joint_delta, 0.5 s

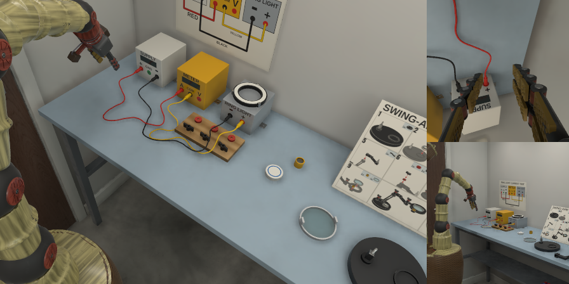R joints -27 4 14 98 0 32 30, 624 304 156, 47 24 -85, -2 96 27, 50. Torso joints 32. Base. Camera -47 -455 843, 61 29 -74, 52 -85 9

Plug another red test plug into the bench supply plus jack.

R488428523576501391508500 B500500500
